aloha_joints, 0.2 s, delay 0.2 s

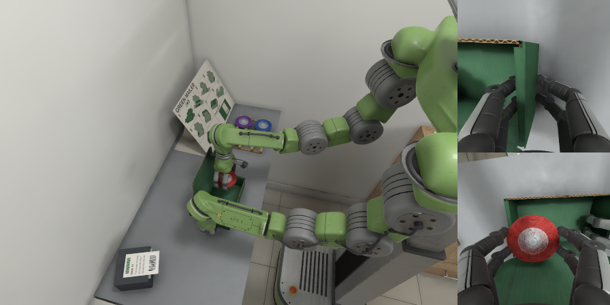R joints -19 8 53 42 47 -131 -20, 549 -41 108, -1 -1 -100, 7 100 -1, 77, tips 19 -48 147, 18 45 147, -18 45 147, -18 -47 147. L joints -2 9 36 48 51 -113 -52, 559 122 17, 0 -24 -97, 4 97 -24, 4, tips 18 9 146, 18 -11 146, -18 -11 147, -18 9 146. Torso joints 755. Base. Camera 366 562 1016, 17 -62 -77, -97 -26 -1
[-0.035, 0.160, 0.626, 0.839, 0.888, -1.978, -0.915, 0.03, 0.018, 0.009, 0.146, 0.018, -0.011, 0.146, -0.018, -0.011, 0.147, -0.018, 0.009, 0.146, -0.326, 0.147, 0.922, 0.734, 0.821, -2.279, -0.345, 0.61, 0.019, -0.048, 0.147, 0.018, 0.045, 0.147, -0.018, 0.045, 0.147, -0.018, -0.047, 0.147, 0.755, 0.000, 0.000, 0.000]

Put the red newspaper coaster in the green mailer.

[-0.033, 0.162, 0.622, 0.837, 0.888, -1.973, -0.919, 0.00, 0.018, -0.002, 0.142, 0.018, 0.007, 0.137, -0.018, 0.010, 0.138, -0.018, -0.011, 0.135, -0.388, 0.255, 0.705, 0.693, 0.676, -2.027, -0.442, 0.50, 0.019, -0.038, 0.147, 0.018, 0.025, 0.145, -0.018, 0.026, 0.145, -0.018, -0.023, 0.145, 0.755, 0.000, 0.000, 0.000]
